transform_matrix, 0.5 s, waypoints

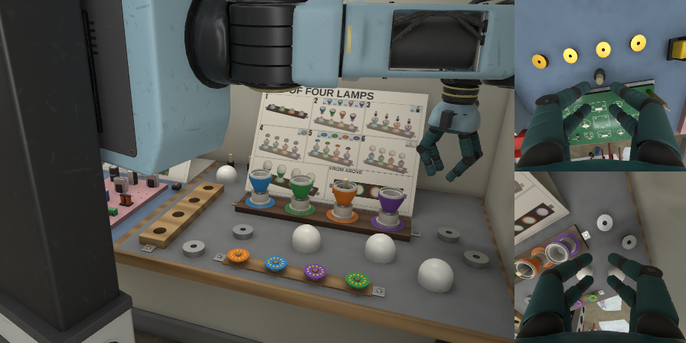R 495 -369 172, 0 0 -100, -18 -98 0, 20, tips 19 -18 131, 19 18 131, -19 18 131, -19 -18 131. L 193 613 72, 0 0 -100, 8 -100 0, 25, tips 19 21 131, 19 -21 131, -19 -21 131, -19 21 131. Base. Camera -336 -492 469, 77 52 -38, 56 -83 1
right matrix: 0.983 -0.181 0.001 0.495 -0.181 -0.983 0.001 -0.369 0.001 -0.001 -1.000 0.172; gripper: 0.020; thumb: 0.019 -0.018 0.131; index: 0.019 0.018 0.131; middle: -0.019 0.018 0.131; ring: -0.019 -0.018 0.131
left matrix: 0.997 0.079 0.002 0.193 0.079 -0.997 0.004 0.613 0.002 -0.004 -1.000 0.072; gripper: 0.025; thumb: 0.019 0.021 0.131; index: 0.019 -0.021 0.131; middle: -0.019 -0.021 0.131; ring: -0.019 0.021 0.131
base: 0.000 0.000 0.000

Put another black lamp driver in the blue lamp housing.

right matrix: 0.983 -0.181 0.000 0.495 -0.181 -0.983 0.001 -0.369 0.000 -0.001 -1.000 0.172; thumb: 0.019 -0.018 0.130; middle: -0.019 0.017 0.131
left matrix: 0.997 0.079 -0.001 0.191 0.079 -0.997 0.002 0.615 -0.001 -0.002 -1.000 0.048; thumb: 0.019 0.021 0.130; index: 0.019 -0.021 0.132; middle: -0.019 -0.021 0.132; ring: -0.019 0.021 0.132
